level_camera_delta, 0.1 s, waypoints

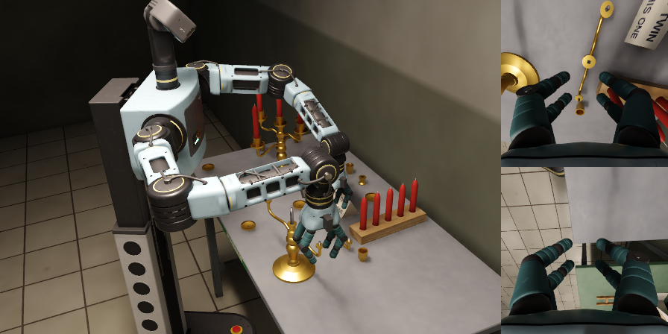R 105 756 922, 0 100 1, 95 0 31, 32, tips 19 -24 131, 19 24 131, -19 25 131, -19 -24 131. L 201 944 1370, -1 100 0, 81 1 59, 40, tips 19 28 131, 19 -28 131, -19 -28 130, -19 27 130. Base. Camera 1828, -3 50 87, 100 7 0

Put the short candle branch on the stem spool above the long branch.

R500500500500500500499i500501500m500501500r500500500 L501565513500530499500t500501500i500500500m500500500r500500500 B500500500
